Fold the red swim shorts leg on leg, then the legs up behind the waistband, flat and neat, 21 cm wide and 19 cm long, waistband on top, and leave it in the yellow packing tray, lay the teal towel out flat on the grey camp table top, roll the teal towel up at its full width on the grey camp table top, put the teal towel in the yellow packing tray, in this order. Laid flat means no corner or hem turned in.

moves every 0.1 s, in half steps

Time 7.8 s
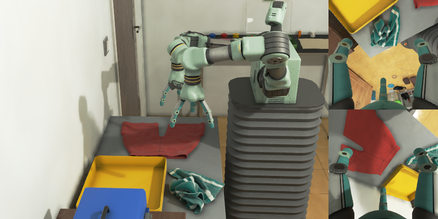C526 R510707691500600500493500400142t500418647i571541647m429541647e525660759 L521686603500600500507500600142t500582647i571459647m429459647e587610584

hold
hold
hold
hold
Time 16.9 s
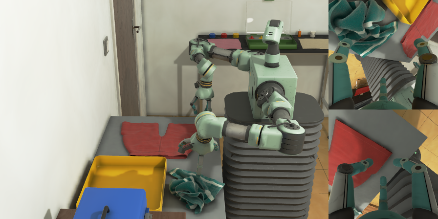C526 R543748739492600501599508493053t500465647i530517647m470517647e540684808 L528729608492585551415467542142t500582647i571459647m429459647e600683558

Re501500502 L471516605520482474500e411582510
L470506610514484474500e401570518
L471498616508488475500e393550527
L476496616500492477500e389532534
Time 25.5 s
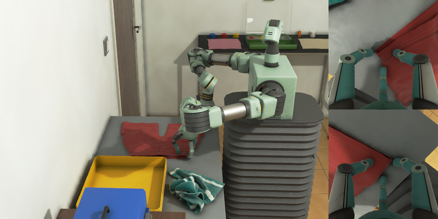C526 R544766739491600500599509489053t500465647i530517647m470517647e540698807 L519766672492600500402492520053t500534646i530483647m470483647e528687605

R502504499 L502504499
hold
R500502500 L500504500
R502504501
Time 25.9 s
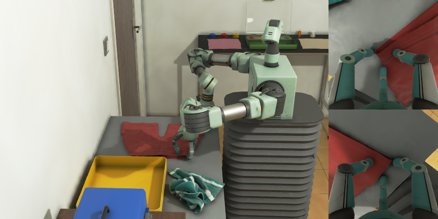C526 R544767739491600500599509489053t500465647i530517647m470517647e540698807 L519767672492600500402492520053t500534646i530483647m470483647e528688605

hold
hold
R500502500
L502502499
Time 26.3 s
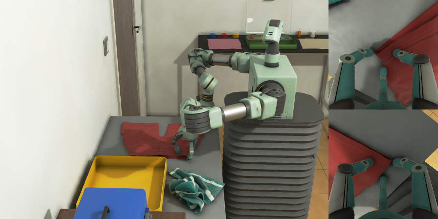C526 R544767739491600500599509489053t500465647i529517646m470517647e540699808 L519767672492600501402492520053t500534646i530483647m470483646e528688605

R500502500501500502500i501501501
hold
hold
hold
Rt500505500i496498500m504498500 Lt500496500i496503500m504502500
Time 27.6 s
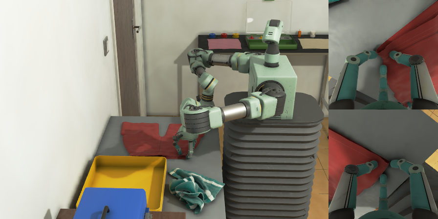C526 R544767739491600500599509490034t500477647i524514646m478513646e540699807 L519767672492600501402492520034t500525646i520488647m477487646e528688605

Rt500505500i497498501m503498501 Lt500496500i495503500m504501500
R500502500t500505500i497498501m503498501 L501504498t500496500i495503500m504502500
Rt500505500i496498500m504498500 Lt500496500i495503499
Rt500505500i496498500m504497500 L501502498t500495500i495503500m503501501
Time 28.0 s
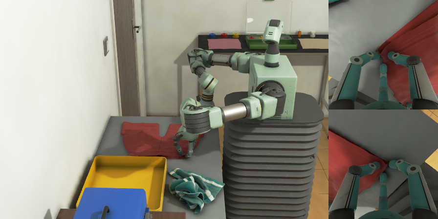C526 R544767739491600500599509490025t500483647i520512646m481511647e540699807 L519767672492600501402492520024t500520646i515491647m480489646e528688605

Rt500505500i496498500m504497500 Lt500495500i495503500m503501501
Rt500505500i496498500m504498500 Lt500495500m503501501
Rt500505500i497498500m504498500 Lt500495500i495503500m504501501
Rt500505500i497498500m504498500 Lt500495500i495503500m504502500
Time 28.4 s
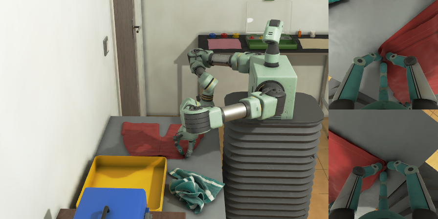C526 R544767739491600500599509490015t500489647i516510646m486509646e540699807 L519767672492600501402492520016t500516647i511494647m482491646e528688605

Rt500506499i497498500m504497500 Lt500494500i495503500m505502500
Rt500506499i497498500m504497500 Lt500494500i494503500m505502500
Rt500506499i497498500m504497500 Lt500494499i494504499m505502500
Rt500505500i496498500m504497500 L502504499500500500500t500498499i493504499m506502500
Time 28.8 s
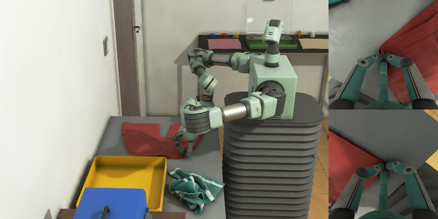C526 R544767739490600500599510490008t500493647i514508647m489507647e540699807 L519767672491600501402491520007t500511648i507495648m486493647e528688605

R502504501t500500499i496497500m505496499 Li497502499m505502500
Rt500500499i495497500m501498499 L502504501i497502498m505503500
R502504501i495496499 L502502501m506503499
Ri494497499 Lm507503499
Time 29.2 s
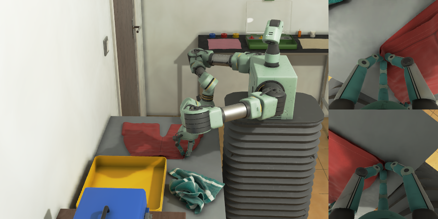C526 R544767739491600500599509490006t500492647i511506647m489506647e540699807 L519767672491600501402491520005t500512648i506496648m490495648e528688605

R501502502i494497499 L502502499t500493497i491506495m508504496
Rt500502499i498499499m502499499 Lt500482490i477514483m521512485
Rt500513493i485492490m516491491 L502504499t500472482i467520470m531518472
R502502499t500523485i473485478m528484479 Lt500469479i465522465m533519468
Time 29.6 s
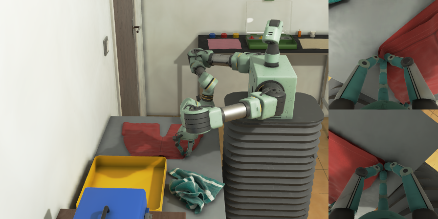C526 R544767739491600500599509490004t500493647i509506647m490506647e540699807 L518767672491600501402491520000t500511647i503496647m493496646e528688604

Rt500529478i465480468m535480468
Rt500528479i467480469m534480469 Lt500471480
R502502501t500528480i467480470
hold
hold
R502504501
hold
R502502501 L504504499
hold
L504502499
R502504501
hold
hold
R502502501 L502504499
hold
L502502499
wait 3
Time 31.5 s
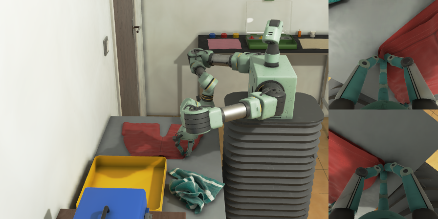C526 R544767739490600500599510490002t500494646i508506646m491507646e540699807 L518767672491600501402491520000t500510647i503496647m493496646e528688604

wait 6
R501498502 L502500499
R501492502 L502496499
R499484502 L500490500
R496474501 L500484500
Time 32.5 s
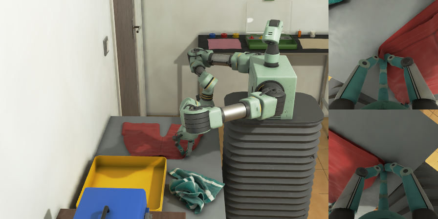C526 R544765739491600500599509490002t500494646i508506646m491507646e540698807 L518766672492600501402492520000t500510647i503496647m493496646e528688604

R494466502 L498478501
R494462502 L498474501
R494460502 L498472501
R494460502 L498472501
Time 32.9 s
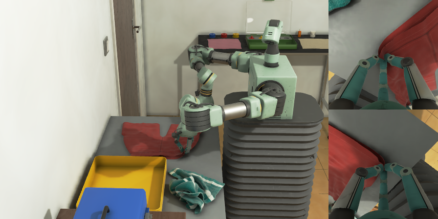C526 R542759739491600500599509490002t500494646i508506646m491507646e540694808 L518762672491600501402491520000t500510647i503496647m493496646e528685604

R494462502 L498474501
R494466500 L498476501
R496472499 L498480501
R498478501 L500484500
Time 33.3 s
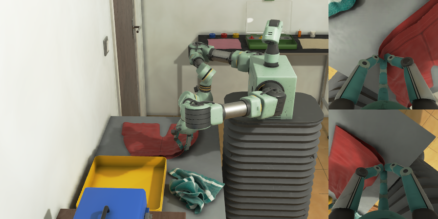C526 R541754739490600500599509489002t500494646i508506646m491507646e540689808 L517759672491600501402491520000t500510647i503496647m493496646e529683604

L500490500
hold
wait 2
R498490501 L500494500
R494480500 L498488501
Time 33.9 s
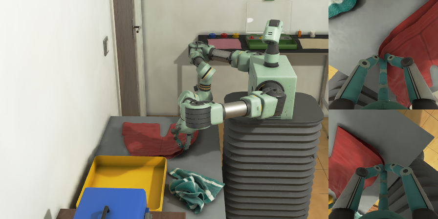C526 R541753739491600500599509490002t500494646i508506646m491507646e540688808 L517758672492600501402492520000t500510647i503496647m493496646e529682604

R485466500500498500500 L494480502500498500500
R480456501 L490474501500496500500
R474448503 L486470502500496500500
R468444503 L484468500499496498500
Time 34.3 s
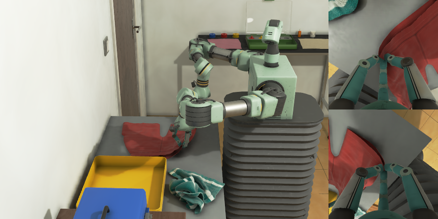C526 R537746740491600500599509490002t500494646i508506646m491507646e541683809 L515754672492600501402492519000t500510647i503496647m493496646e529680604

R463444502499498498500 L482468501499496498500
R461448502 L478470502499494498500
R459452503 L476472502
R455456504501500502500 L474474503500496500500
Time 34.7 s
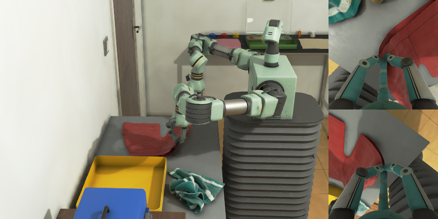C526 R530737740492600500599508491002t500494646i508506646m491507646e542677810 L511749673493600500402493516000t500510647i503496647m493496646e529677605

R451458503 L471474502500496500500
R449460503 L471476502
R445462503501500502500 L467476501500496500500
R441466504 L466480503
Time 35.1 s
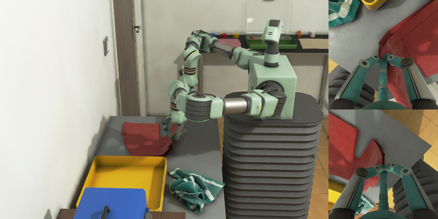C526 R521730741491600500599509491002t500494646i508506646m491507646e542672809 L505745673493600500401493514000t500510647i503496647m493496646e529675606

R439472504501500504500 L466482503501498502500
R439478506 L466486503501498502500
R441482506501500504500 L465486501501496502500
R439484504501500504500 L463488502
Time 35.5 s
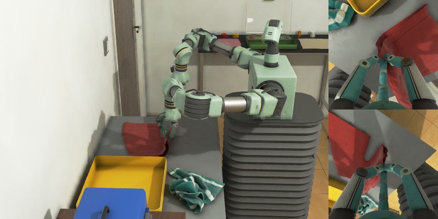C526 R510727742490599501599510491002t500494646i508506646m491507646e542670806 L499743674493600500401493512000t500510647i503496647m493496646e528674608

R439486504 L463490502500496500500
R437488505499500504500 L463492502
R437490505499500504500 L463494502
R437492505 L461496502500498500500
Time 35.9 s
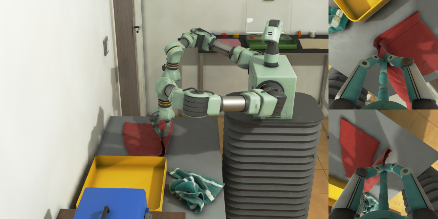C526 R498725742488599501599512491002t500494646i508506646m491507646e540668803 L492742674493600500401493511000t500510647i503496647m493496646e527673611

R437494505501500504500 L462496504501496502500
R437496505502500506500 L464496504
R437502505 L463498502
R437506505500500506500 L463502502500498500500
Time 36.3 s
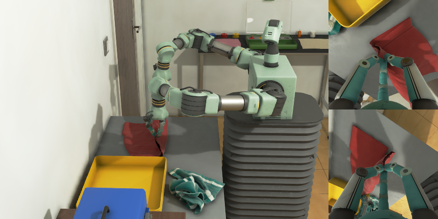C526 R487724743486599501599514491002t500494646i508506646m491507646e537668799 L485742674493600500401493509000t500510647i503496647m493496646e525673614

R439512504500500506500 L464506504500496500500
R439514504500500506500 L464508504
R439518504502500506500 L466510503
R441520504502500506500 L465510501501498502500
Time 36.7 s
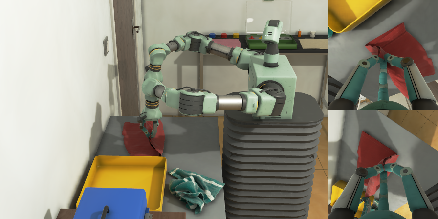C526 R475727744483599501598517491002t500494646i508506646m491507646e534671794 L478743675493600500400493507000t500510647i503496647m493496646e523675618

R443522503500500506500 L465512501501496502500
R445522504500500506500 L467512501
R445528504500500508500 L468514505
R448532506500500508500 L470516504500498500500
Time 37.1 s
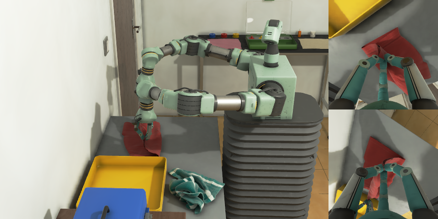C526 R465732745480598501598520491002t500494646i508506646m491507646e531675789 L472746675493600500400493505000t500510647i503496647m493496646e522677622

R449536503500500508500 L469520502500496500500
R452540505500500508500 L471522502
R455542502 L473524501
R457544503502500508500 L476526502501498502500
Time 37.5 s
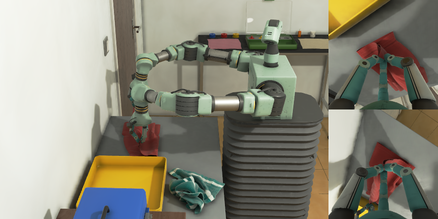C526 R455739745476597502597524491002t500494646i508506646m491507646e529680784 L466750676493600500400493503000t500510647i503496647m493496646e520681626

R461546502 L478526502501496502500
R466548505500500506500 L480528501
R472550503500500506500 L484526500500496500500
R476546502 L486526502
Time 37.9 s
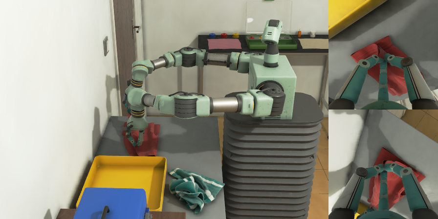C526 R448748746473596502596527492002t500494646i508506646m491507646e527687778 L462756676493600500400493502000t500510647i503496647m493496646e519685630

R484538500502500506500 L492522500
R490526501 L494514502
R498514501 L498506501
hold
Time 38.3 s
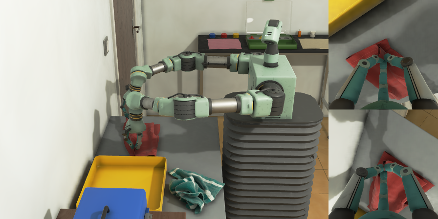C526 R445754746471596502595529492002t500494646i508506646m491507646e526691776 L460759676493600500400493501000t500510647i503496647m493496646e518687632

hold
hold
L504498499500498500500
hold
hold
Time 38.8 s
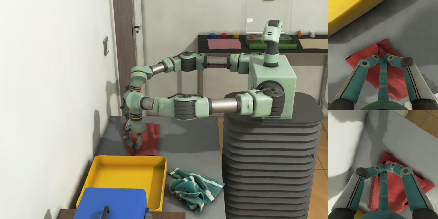C526 R445754746471596502595529492002t500494646i508506646m491507646e526691776 L460759676493600500400493500000t500510647i503496647m493496646e518687632

hold
R505500503 L502498501
R505506503 L502500499
R503514503 L500504500
R501520504 L498508501
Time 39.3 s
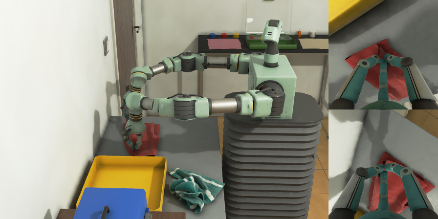C526 R445756746471596502595529492002t500494646i508506646m491507646e526692776 L460760676493600500400493500000t500510647i503496647m493496646e518688632

R501524504498500501500 L496510501
R502526506 L496510501
R502526506 L498510501
R502524506 L498510501
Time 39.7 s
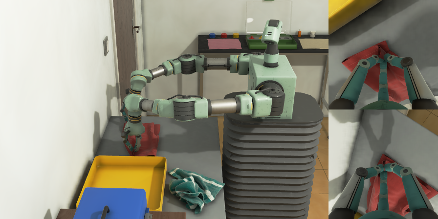C526 R445761747471596502595529492002t500494646i508506646m491507646e526695776 L458762676493600500400493500000t500510647i503496647m493496646e518689633

R501518504
R501512502 L500504500
hold
R504500501500502500500 L502500501
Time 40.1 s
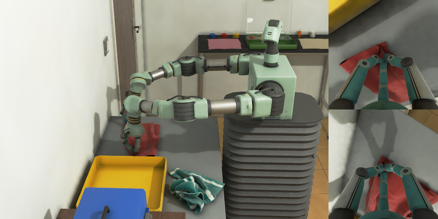C526 R444764747471596502595529492002t500494646i508506646m491507646e526697775 L458764676493600500400493500000t500510647i503496647m493496646e518690634

hold
hold
R504498501
R504496501 L504496499
R510490499499500498500 L506492498
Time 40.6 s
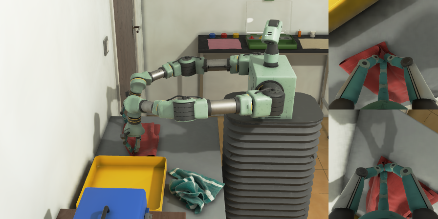C526 R444764748471596502595529491002t500494646i508506646m491507646e526697775 L458764676493600500400493500000t500510647i503496647m493496646e518690634

R516482500 L512486499
R527468499501498496500 L518480499499500498500
R535456499500498494500 L525474500
R543444497500498492500 L528468497501500496500
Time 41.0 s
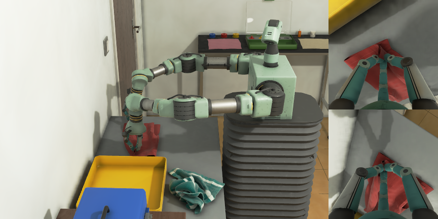C526 R448758747474596502596526492002t500494646i508506646m491507646e527694778 L461761676494600500400494500000t500510647i503496647m493496646e518688632

R547442498499498490500 L530466496501500496500
R550440495499498490500 L532466497501500496500
R551442497499500490500 L533466499498500494500
R553442496499500490500 L532466497
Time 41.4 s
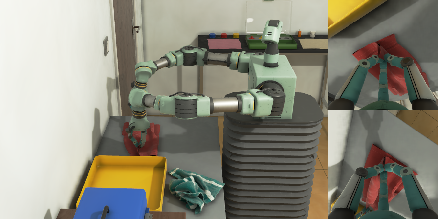C526 R457748747479598501598521492002t500494646i508506646m491507646e528686784 L466755676497600500400497500000t500510647i503496647m493496646e519684628

R553442496499498490500 L532468497498500494500
R555444496499498490500 L534470497501500496500
R555446496499498490500 L534470497501500496500
R555448496499500490500 L534470497
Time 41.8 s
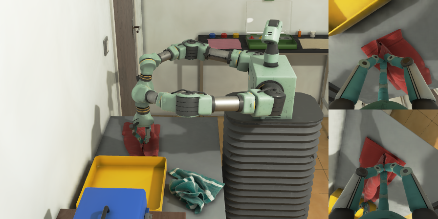C526 R466739746485599501599515493002t500494646i508506646m491507646e531679788 L471750675499600500400499500000t500510647i503496647m493496646e520680625

R557448497499500490500 L535470499499502498500
R557450497499500490500 L535472499
R559448496499500490500 L535474499
R559450496499500490500 L535474499500502500500
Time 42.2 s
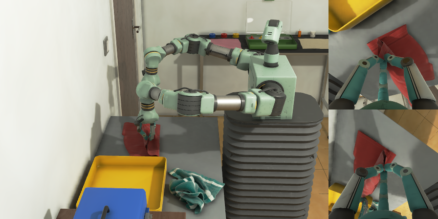C526 R476731745491600500599509493002t500494646i508506646m491507646e533673792 L477746675500600500400500501000t500510647i503496647m493496646e522677621

R561452496500500492500 L534474497
R562454498500500492500 L536476496500502500500
R561454496500500492500 L537476498500502500500
R559456496500500492500 L535478499
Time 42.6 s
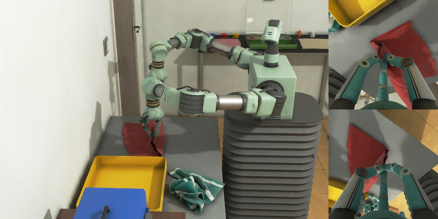C526 R486723744496600500600504493002t500494646i508506646m491507646e536667796 L483742675499600500400499502000t500510647i503496647m493496646e524674617

R555462497500500492500 L532480497500502500500
R545470498500500492500 L526484497
R532478497 L518488499499502498500
R518486499 L510492499
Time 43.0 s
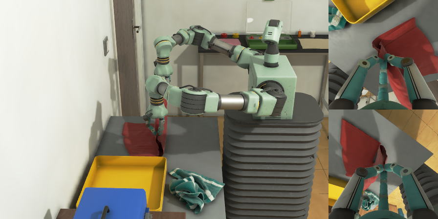C526 R493718744499600500600501493002t500494646i508506646m491507646e539663798 L487740674499600500400499503000t500510647i503496647m493496646e525672615

R508492500499500498500
R504498501
hold
hold
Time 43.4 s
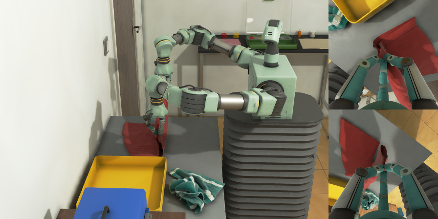C526 R494718744500600500600500493002t500494646i508506646m491507646e539663798 L487739674500600500400500504000t500510647i503496647m493496646e525672615

L504498499501500502500
R502496501
hold
hold
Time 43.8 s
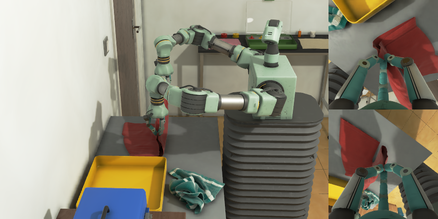C526 R494718744500600500600500493002t500494646i508506646m491507646e539663798 L487739674500600500400500504000t500510647i503496647m493496646e525672615

hold
hold
hold
hold
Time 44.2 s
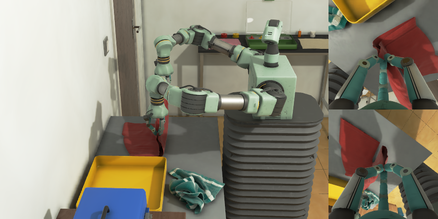C526 R494718744500600500600500493002t500494646i508506646m491507646e539663798 L487739674500600500400500504000t500510647i503496647m493496646e525672615

R498500501 L498500501
R490504501501500502500 L494502502
R480510501 L488504501
R471516502 L484506500
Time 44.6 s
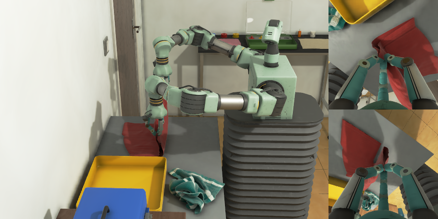C526 R492719744500600500600500493002t500494646i508506646m491507646e538664798 L486740674500600500400500504000t500510647i503496647m493496646e525673615

R466520503499500502500 L480508501
R461522502499500504500 L478510502
R461524502 L478512502
R461526502501500504500 L478512502
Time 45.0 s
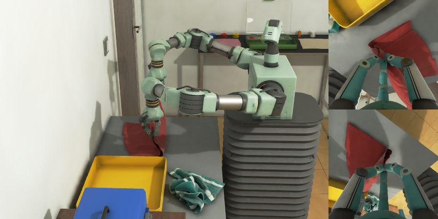C526 R484724744498600500600502493002t500494646i508506646m491507646e536666795 L481742675500600500400500504000t500510647i503496647m493496646e524674618

R462526504501500504500 L477512500
R462528504502500506500 L479512499
R464530504 L480512501
R465530501500500506500 L482514501
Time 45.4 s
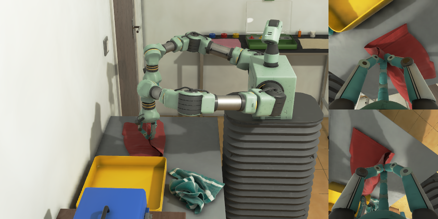C526 R477729745496600500600504493002t500494646i508506646m491507646e534670792 L477745675500600500400500504000t500510647i503496647m493496646e522676620

R465530501500500506500 L482514501
R466532503500500506500 L482514501
R466532503500500506500 L482514501
R466534503 L484514502
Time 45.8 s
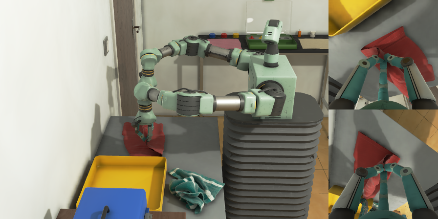C526 R471735745493600500599507493002t500494646i508506646m491507646e532674789 L473748675500600500400500504000t500510647i503496647m493496646e521678623

R466532503502500506500 L484516500
R468532503502500506500 L484516500
R468532503500500508500 L482516501
R468534503 L482514501
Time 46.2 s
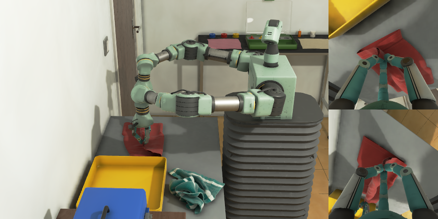C526 R465741746490599501599510493002t500494646i508506646m491507646e529679785 L470751675500600500400500504000t500510647i503496647m493496646e520681625

R468534503500500508500 L484516500
R468534503 L484516500
R468534503500500508500 L484518500
R468532503500500508500 L482516501
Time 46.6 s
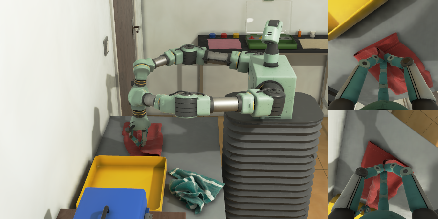C526 R457748746486599501599514493002t500494646i508506646m491507646e528684782 L466755675500600500400500504000t500510647i503496647m493496646e519683628

R469532502500500508500 L484516500
R469532502500500508500 L484516500
R468534505500502508500 L484518500500500500500
R468534503500500508500 L482518501499500498500
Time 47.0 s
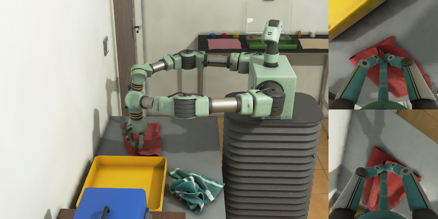C526 R451754747481598501598519493002t500494646i508506646m491507646e526689777 L463758675500600500400500504000t500510647i503496647m493496646e518686632

R468534503503500510500 L482518501
R469534502503500510500 L482518501499500496500
R472530503500500508500 L484516502499500496500
R474528503500500508500 L486514502501500496500
